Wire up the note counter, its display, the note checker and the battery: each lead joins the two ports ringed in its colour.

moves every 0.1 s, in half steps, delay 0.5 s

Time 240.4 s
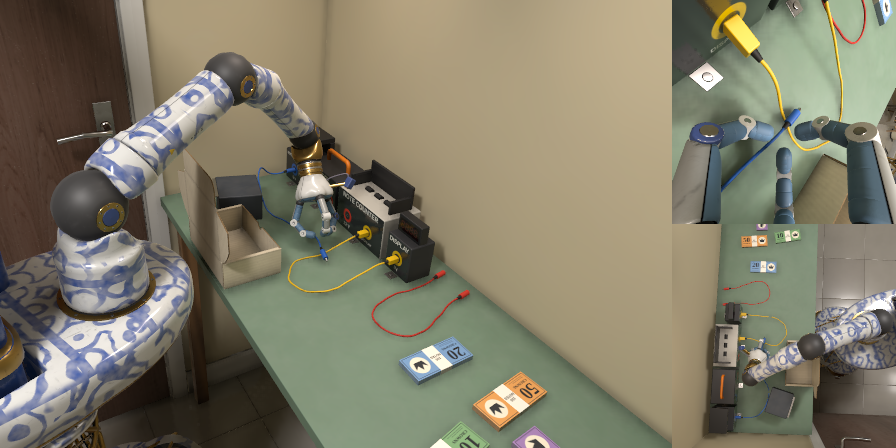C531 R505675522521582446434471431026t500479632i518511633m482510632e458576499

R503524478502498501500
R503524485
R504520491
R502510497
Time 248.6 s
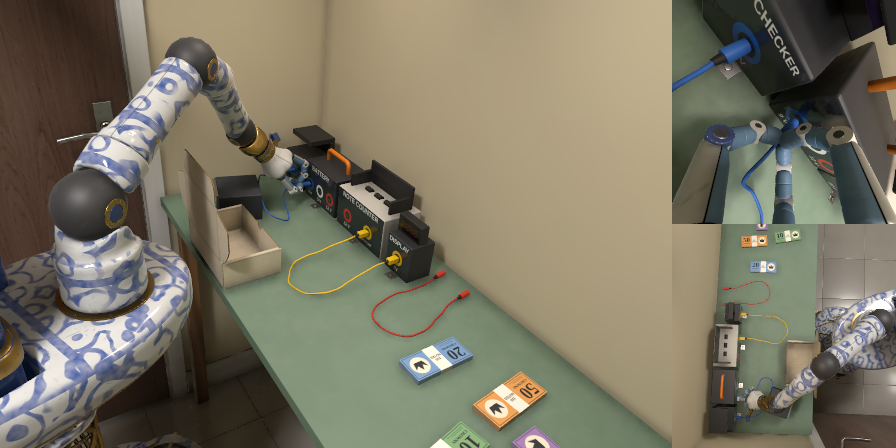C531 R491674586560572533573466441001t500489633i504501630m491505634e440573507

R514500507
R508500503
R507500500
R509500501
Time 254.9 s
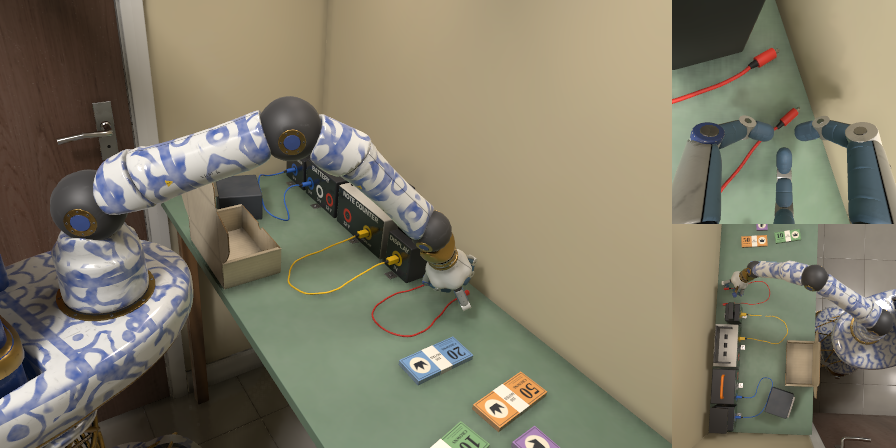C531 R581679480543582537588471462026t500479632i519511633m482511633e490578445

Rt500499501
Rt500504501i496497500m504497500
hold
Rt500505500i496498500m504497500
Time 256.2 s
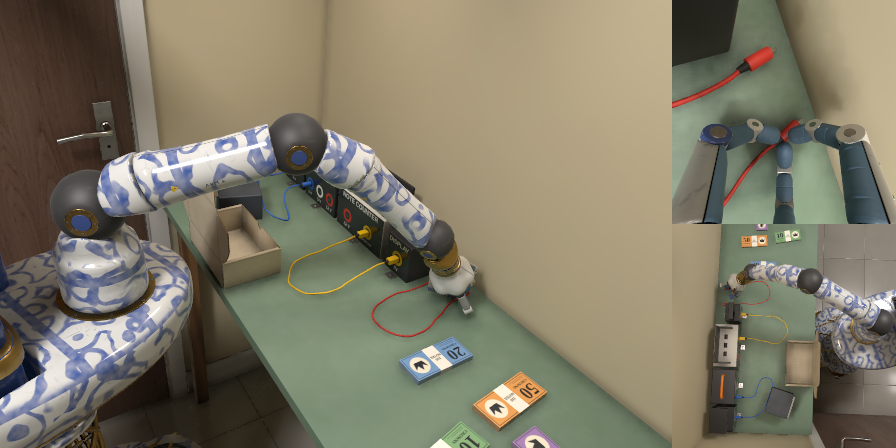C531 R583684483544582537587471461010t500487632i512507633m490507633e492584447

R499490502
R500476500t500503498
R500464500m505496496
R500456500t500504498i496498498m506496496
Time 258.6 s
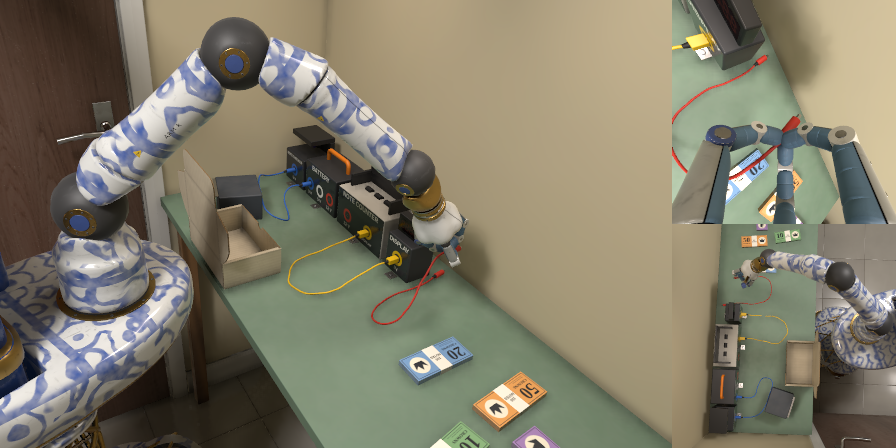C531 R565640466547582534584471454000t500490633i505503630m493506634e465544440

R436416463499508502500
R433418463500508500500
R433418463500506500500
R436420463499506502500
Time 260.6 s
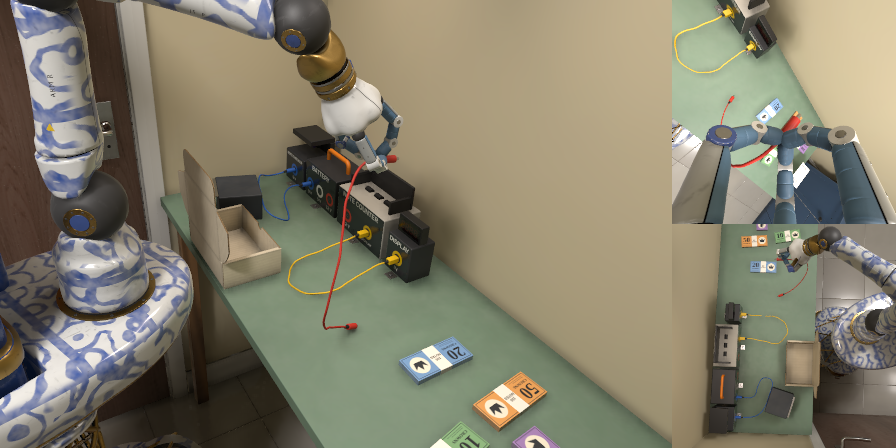C531 R525586441551582527577471443000t500491633i505503630m493506634e413525434

R496510521501502498500
R490520544
R484530568500500493500
R481538583498500489500
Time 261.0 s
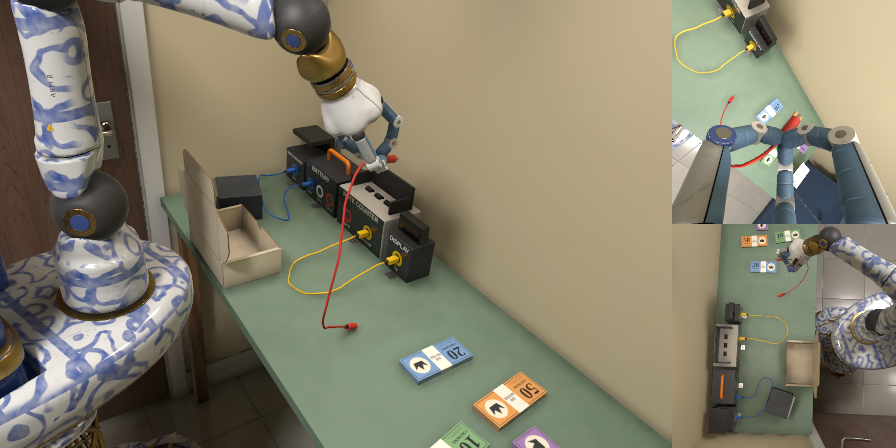C531 R525586441551582527577471443000t500491633i505503630m493506634e413525434

R479544594498500484500
R477548600498500482500t500512491i489494491m516489486
R476548602498500482500t500513490i487493489m517488484
R477548600498500482500t500514489i486492488m519487482
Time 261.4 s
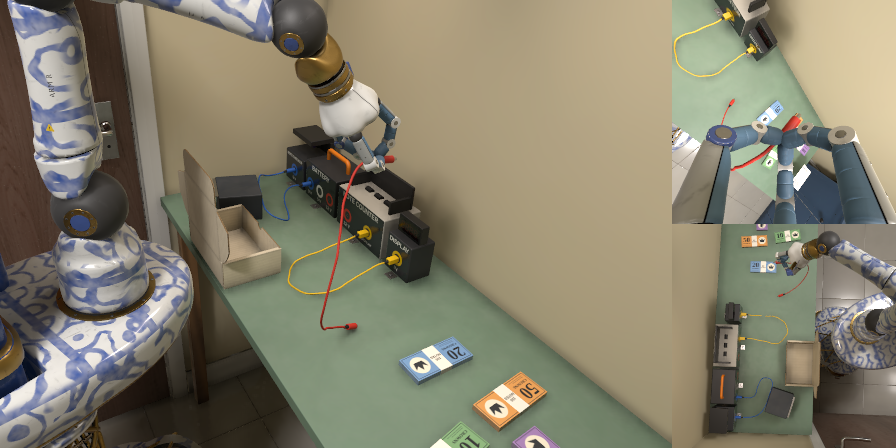C531 R524588446552581527576471442000t500491633i505503630m493506634e411525435

R479546594498500484500
R481546588499500490500
R483542577500500493500
R486538565e516502537
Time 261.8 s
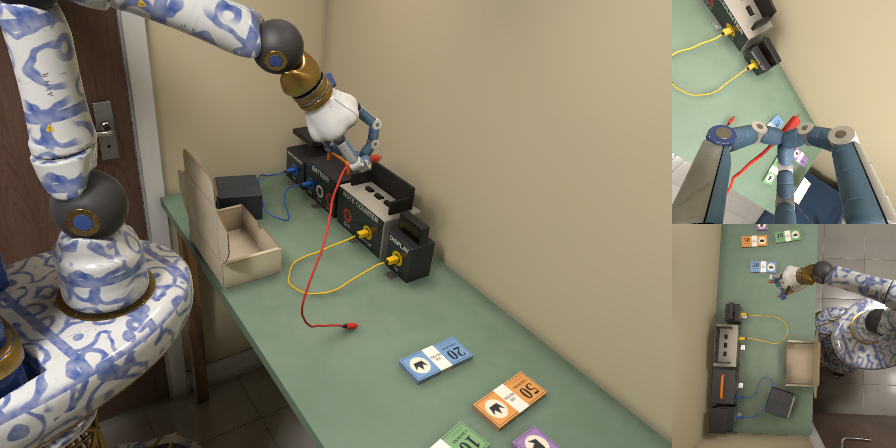C531 R521597464560576525572462442000t500491633i505503630m493506634e406526435

R487536556502498497500e515504539
R488538554
R486548558503498502500
R484560561
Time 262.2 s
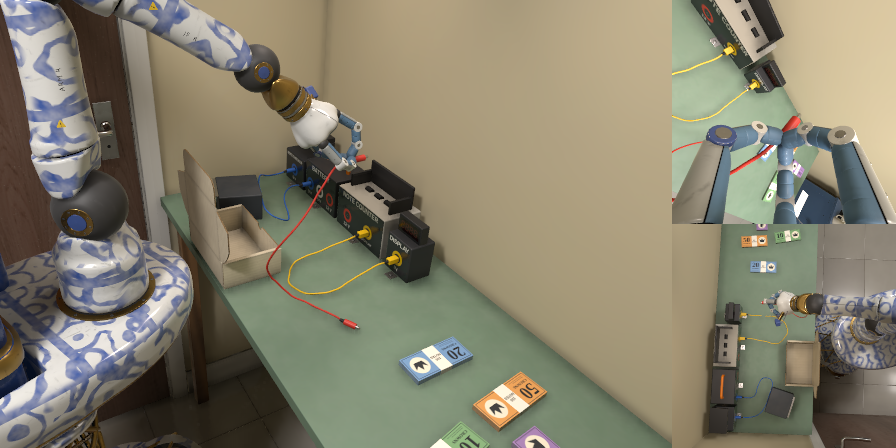C531 R516606484568570524568454443000t500490633i505502630m493506634e407526441

R483570563504500505500
R482580564504500508500
R482588564505500511500
R481592562507498512500
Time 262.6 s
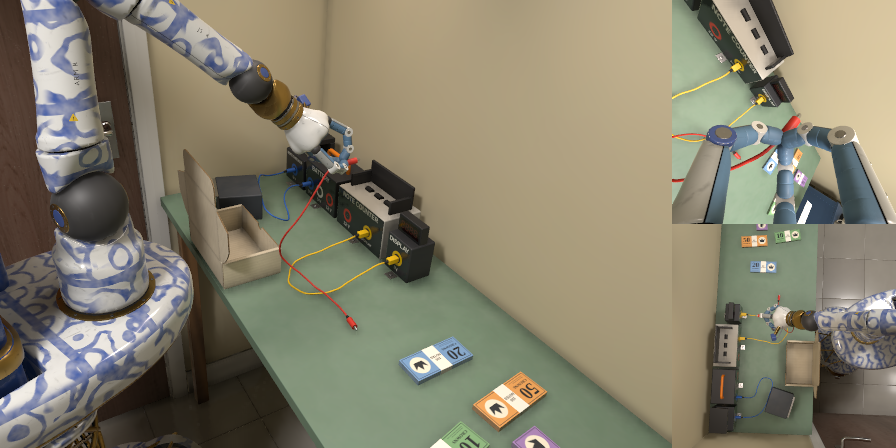C531 R514614496570567524566452443000t500490633i505502630m493506634e409527451

R480594559507498512500e518552581
R480594559505500511500
R483596558503500509500
R486594558504500505500
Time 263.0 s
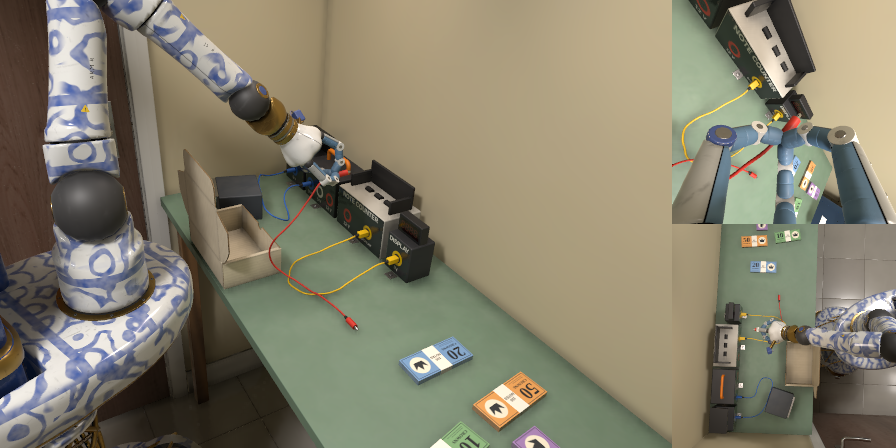C531 R510628510568569526568455441000t500490633i505502630m493506634e409533471

R493588555505498503500
R501578553
R513562542
R522544531500500500500
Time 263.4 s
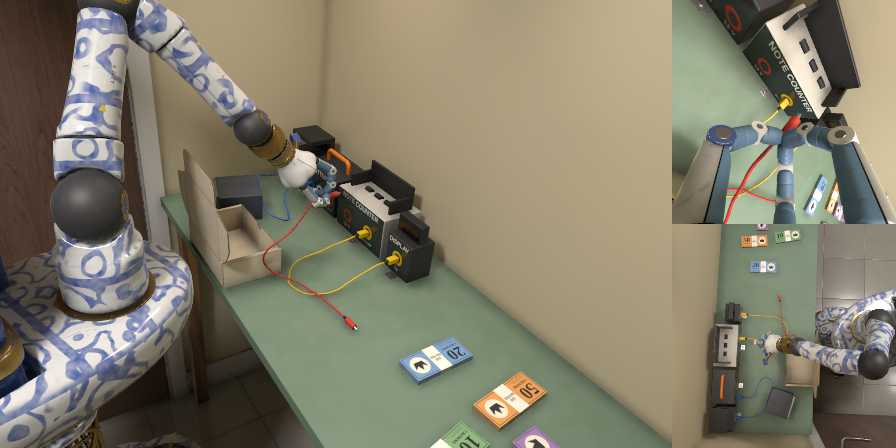C531 R506648522562573528571463440000t500490633i505502630m493506634e412544489

R522526521
R512510510
Rt500513490i487493489m517488484
Rt500511492i490495492m514490487
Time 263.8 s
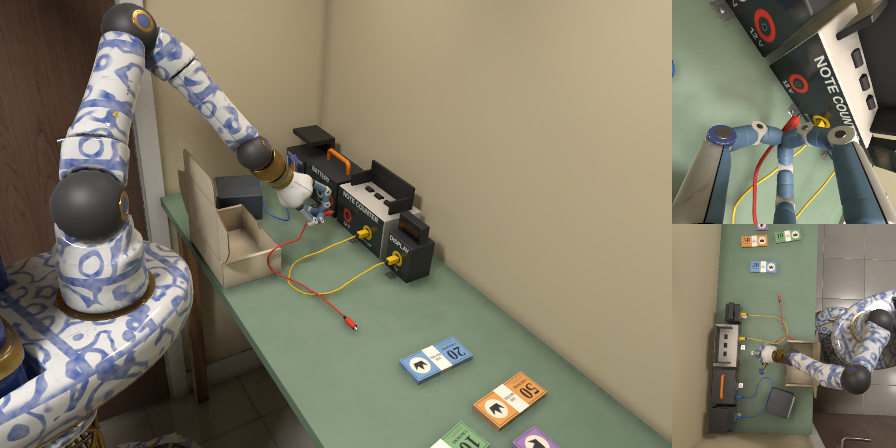C531 R505669536560574530572466439000t500490633i505502630m493506634e415563507

hold
R505498503
R511498509
R516498513
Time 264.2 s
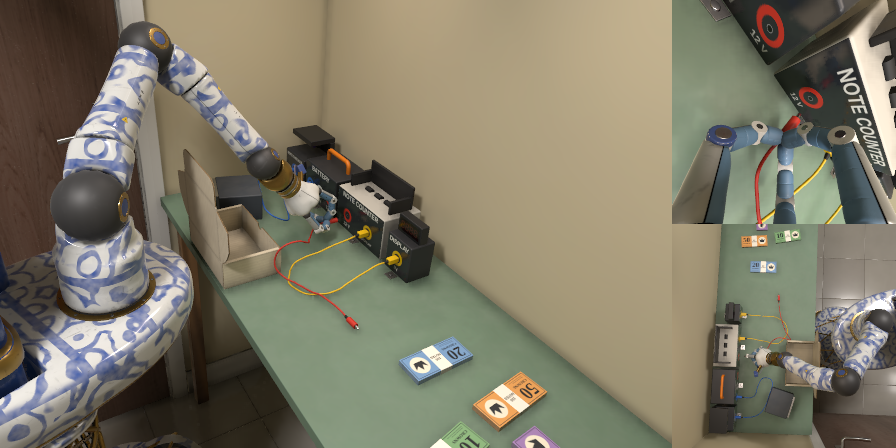C531 R509674539560574530572466439000t500490633i505502630m493506634e418567509

R517498514
R514498512503500499500
R511498509
R510498507
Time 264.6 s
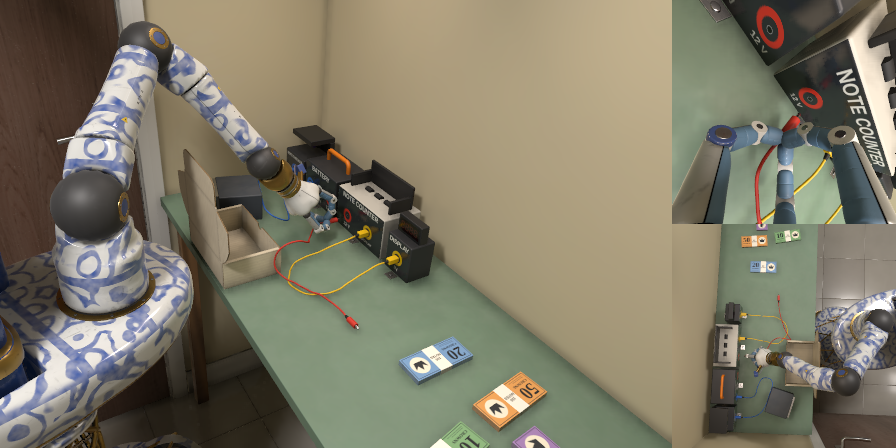C531 R509673540560574530572466439000t500490633i505502630m493506634e418567509

R511500505
R513500506
R512500508
R512498508i489494492m515489487
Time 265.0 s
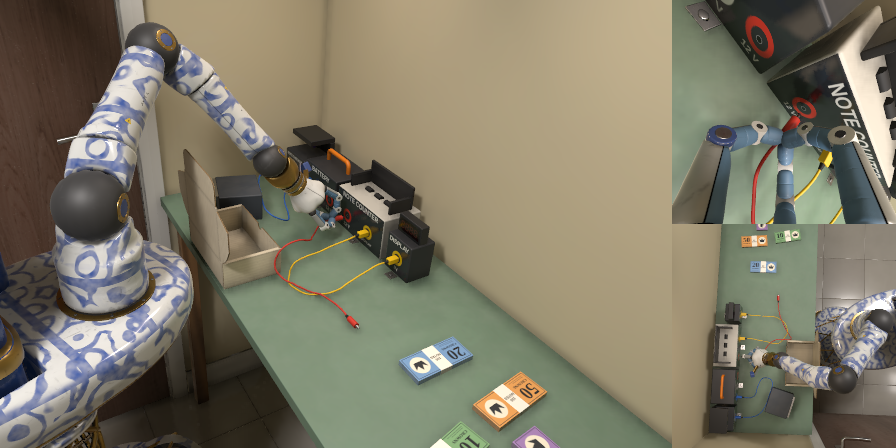C531 R512673542560574531572467439000t500490633i505502630m493506634e421567509

Rt500513491i488493490m517489485
Rt500514489i486492488m518488482
Rt500515489m519487482
hold
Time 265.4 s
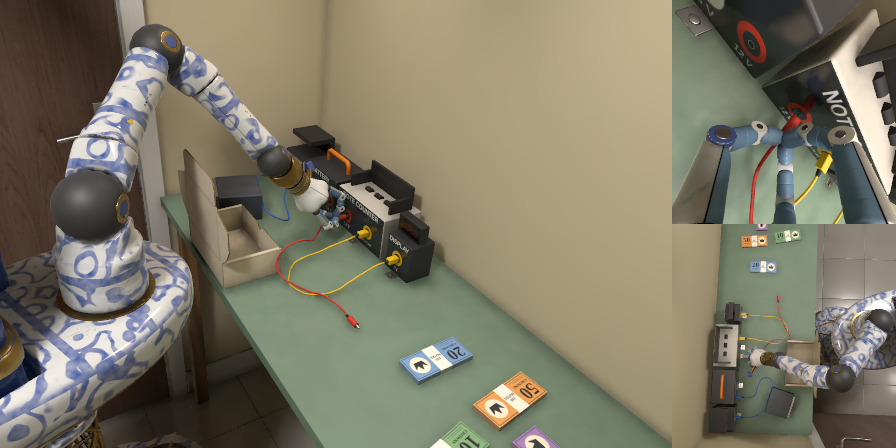C531 R514673544560574531572467439000t500490633i505502630m493506634e423568509

R508500505
R513500506
R516500508
R516500508
R519500510
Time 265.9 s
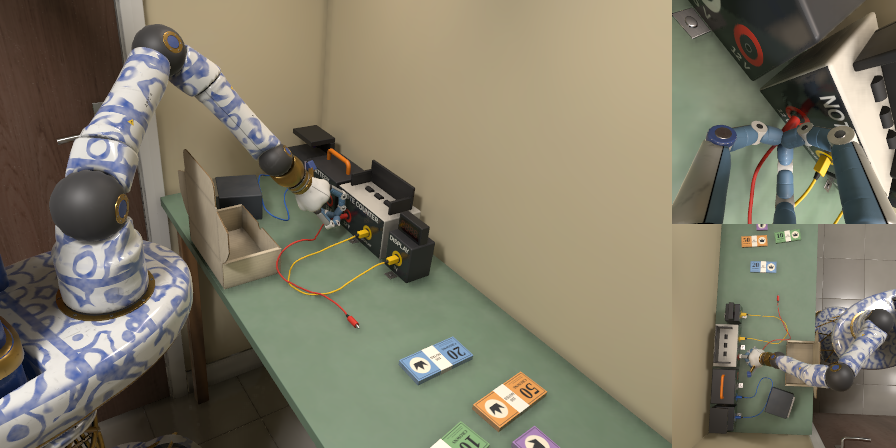C531 R515673544560574531572467439000t500490633i505502630m493506634e424568508

R524500514
R524498514
hold
R518500512
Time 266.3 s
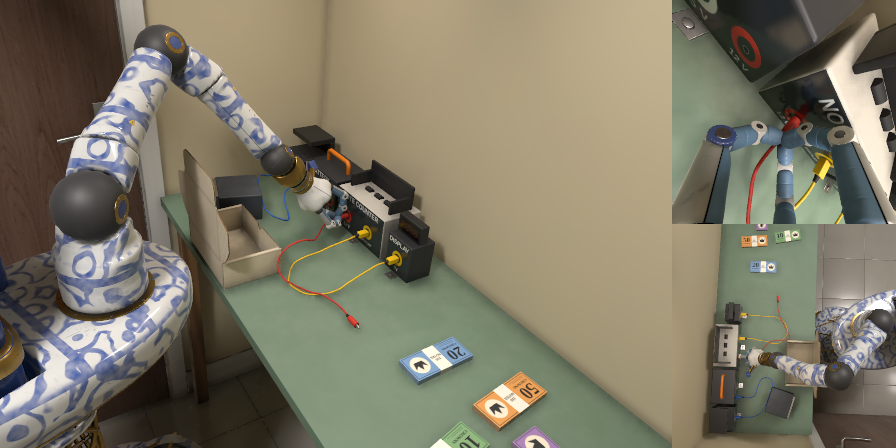C531 R516673545560574531572467439000t500490633i504502630m492506634e425568508

R510500507
R506500502
hold
R508500503
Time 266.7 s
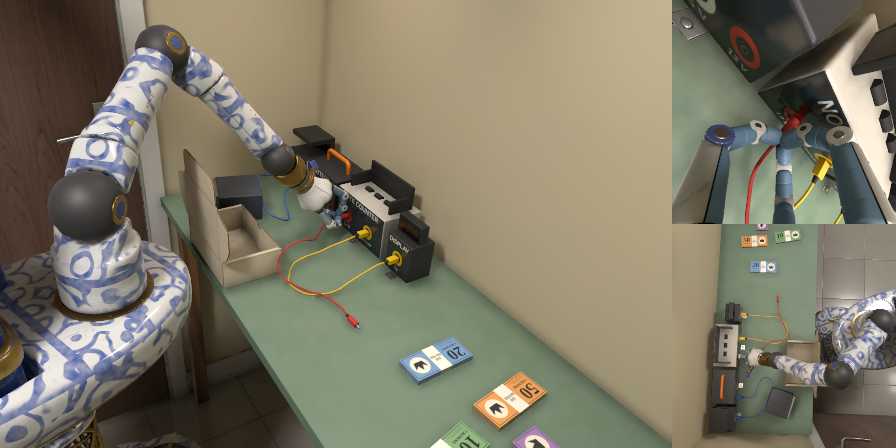C531 R516673545560574530572466439000t500489633i504501630m491505634e426568508

hold
hold
R506500502
R503500499
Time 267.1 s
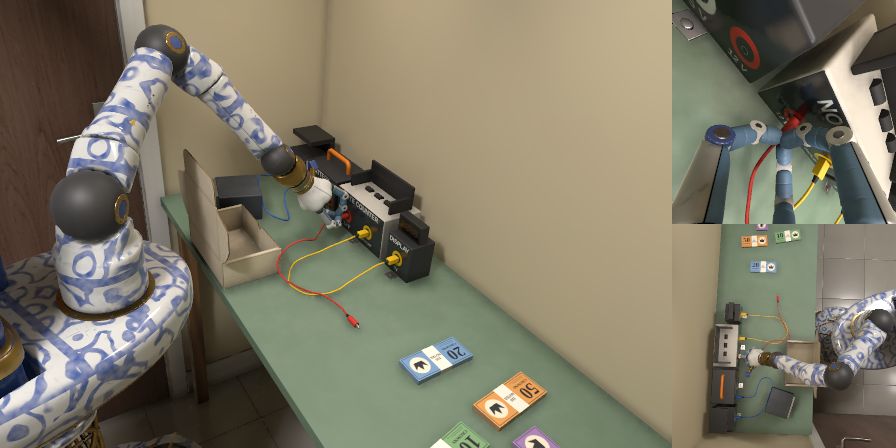C531 R516673545560574531572467439000t500489633i504502630m491505634e426568508

Rt500511492i492496492m514491486
Rt500501497i502502499m503498494
Rt500494499i510506502m495502498
Rt500493500m494503499
Rt500493500i509505503m493503500
Rt500498500m496502500
Rm499501500
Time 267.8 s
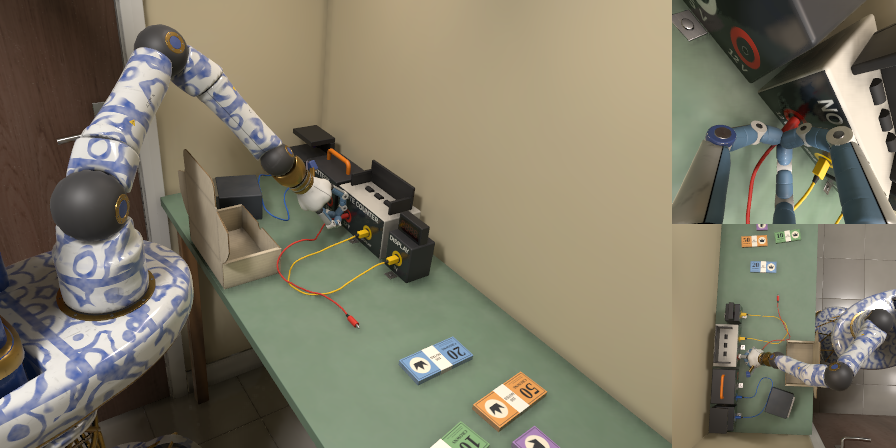C531 R516673545560574531572467439000t500490633i504502630m492505635e425568508

Ri503502501
hold
Ri503502502
hold
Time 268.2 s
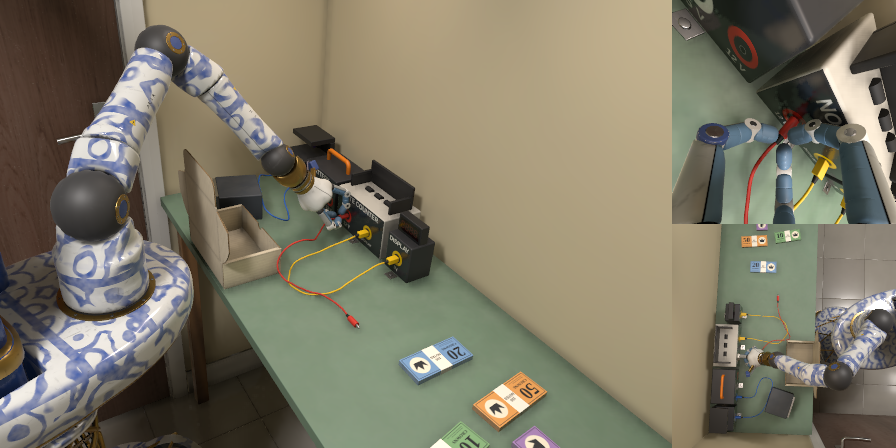C531 R516673545560573531572467439016t500483632i512507632m486508632e425568508

Ri504502502
R498496499t500497500i507504502m498501500
R488482492t500496500i509505502m496502500
R478464483499502502500i509505502
R474458471499514502500t500498500i504502500
R476462460497528501500i499499499
R482472447497538501500i497498499
R490482436499540502500
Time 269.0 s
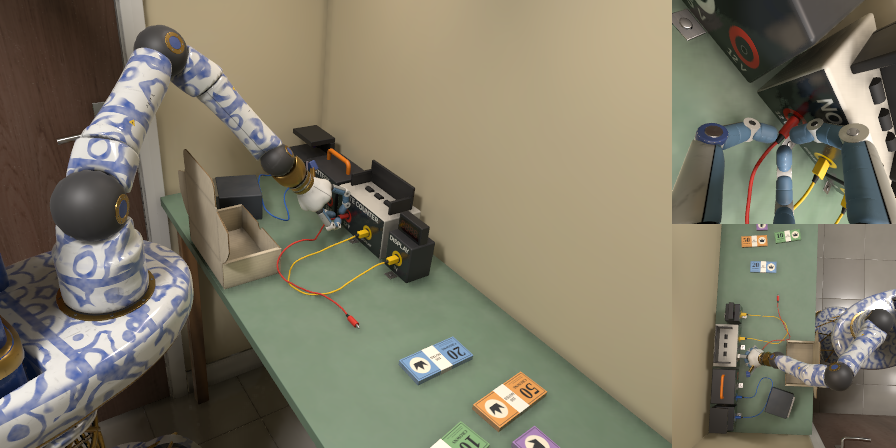C531 R516673545561573531572467439018t500483632i514508632m485509632e425568508

R498494430501542503500
R504502428499542502500
R507504431499540502500
R508504429501540503500
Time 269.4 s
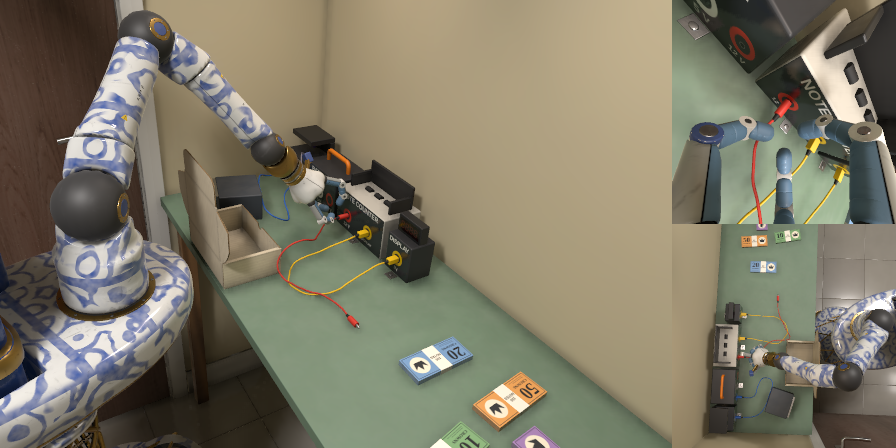C531 R511664538563574523564467430028t500479632i521512633m482511633e416560504

R510504427501540503500
R510504427501540503500
R508504426501540503500
R509502425499542504500
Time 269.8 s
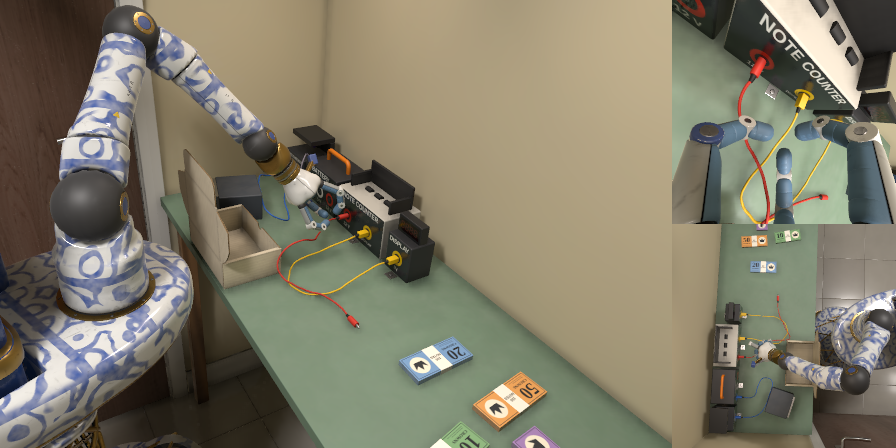C531 R510663524566575506544468416027t500479632i519511633m482511633e413560504

R509502425499540504500
R511504426501540506500e526510505
R512508424501540506500
R514508423501540506500
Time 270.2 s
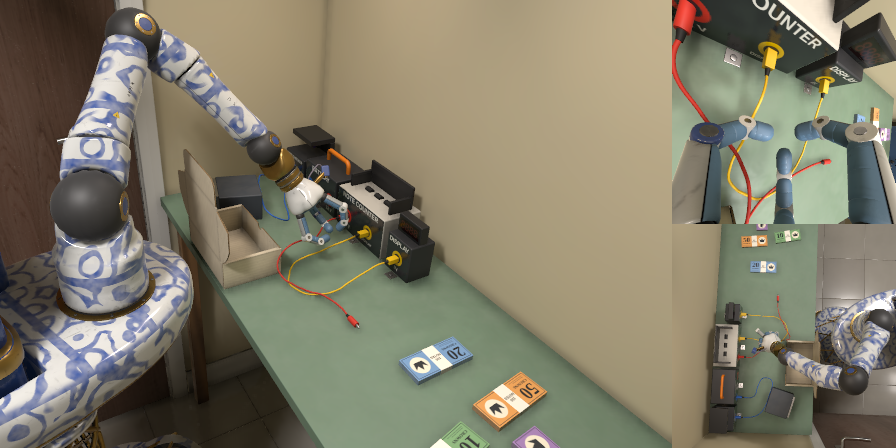C531 R512664509563577488519470407027t500479632i519511633m482511633e415561505

R516510422501540503500e538522508
R514514423501540503500e541526510
R513522429501538503500e543534511
R513528437502534504500e543542514
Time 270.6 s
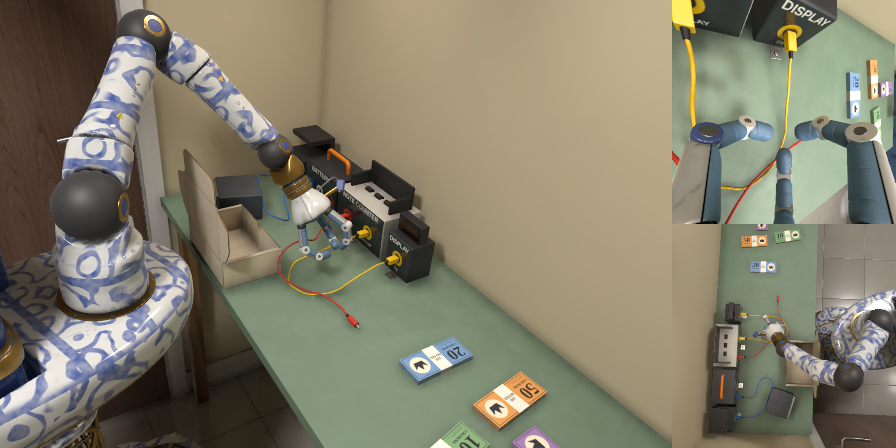C531 R514666490553579470489471405027t500479632i519511633m482511633e421562505

R509538458501526503500e534548518
R504542476502516501500e526542515
R502528489500508500500e513526509
R501510496e506508502
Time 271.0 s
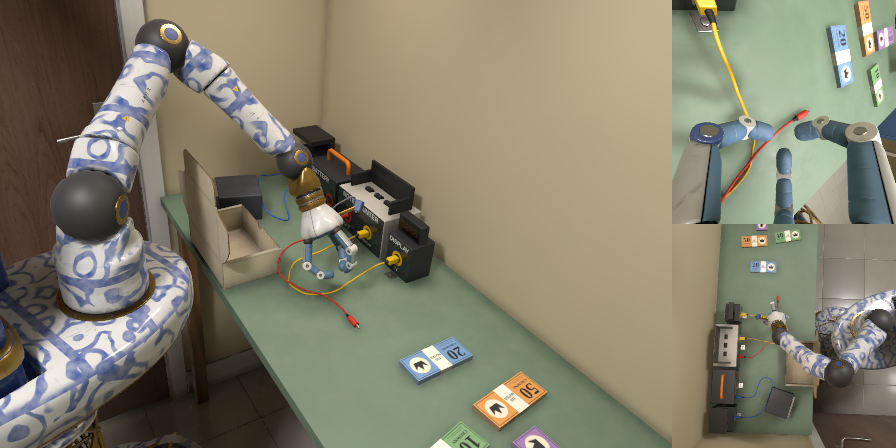C531 R517668474540581457463471412027t500479632i519511633m482511633e430567507

hold
hold
R513514487502498501500
R523530477
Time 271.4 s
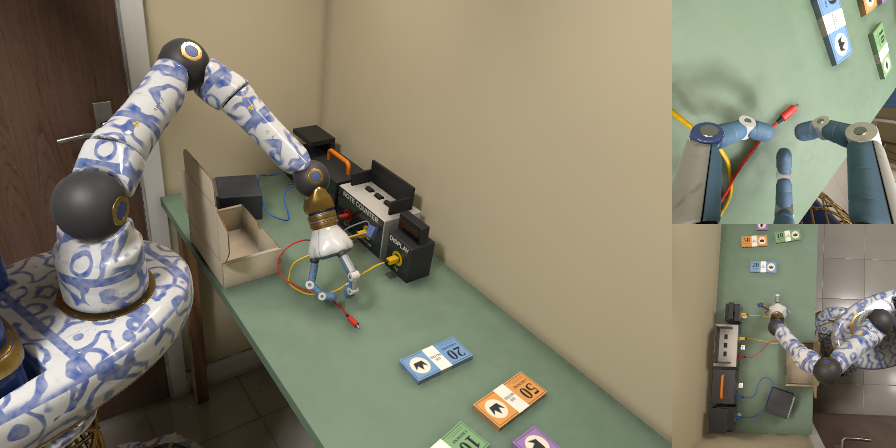C531 R518675466532582452450471418027t500479632i519511633m482511633e435574509

R521536475
R510532485
R504518493
Rt500501501i497499500m502499500
